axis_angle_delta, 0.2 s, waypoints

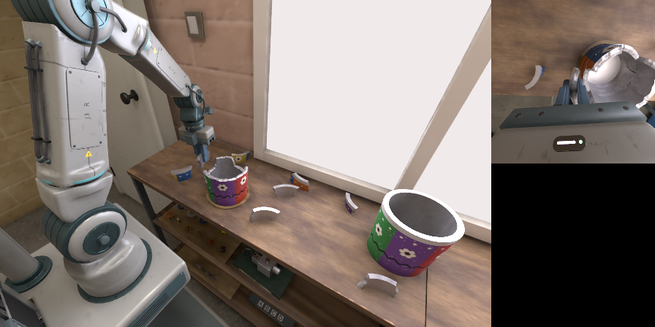R 447 90 126, 1 -6 -100, 24 -97 7, 13. Camera 35 -432 579, 63 50 -60, 61 -80 -2

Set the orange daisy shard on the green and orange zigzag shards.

position: -1.0 -1.4 0.0; rotation: 0.34 0.74 0.58 0.4; gripper: 0.0
